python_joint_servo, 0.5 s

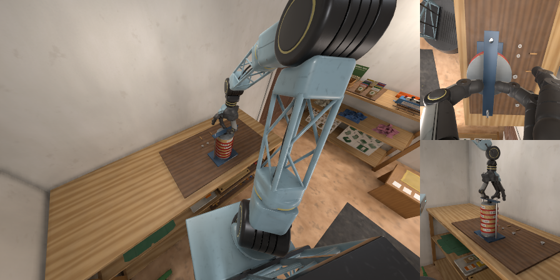R joints 29 18 19 116 -3 48 -26, 596 -103 275, -2 7 -100, 95 30 0, 20, tips 0 -24 158, 30 95 176, 0 19 161, -30 95 176. Torso joints 515. Head -17 48. Camera 16 180 885, 64 -20 -74, -29 -96 0
arm.servo_j([0.509, 0.321, 0.337, 2.026, -0.053, 0.844, -0.456])
arm.gripper.move(0.020)
arm.move_thumb(0.000, -0.024, 0.158)
arm.move_index(0.030, 0.095, 0.176)
arm.move_middle(0.000, 0.019, 0.161)
arm.move_ring(-0.030, 0.095, 0.176)
torso.move(0.515)
head.move(-0.297, 0.838)

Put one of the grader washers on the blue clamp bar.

arm.servo_j([0.492, 0.313, 0.336, 1.991, -0.052, 0.885, -0.428])
arm.gripper.move(0.034)
arm.move_thumb(0.000, -0.030, 0.158)
arm.move_index(0.030, 0.123, 0.158)
arm.move_middle(0.000, 0.027, 0.160)
arm.move_ring(-0.030, 0.123, 0.158)
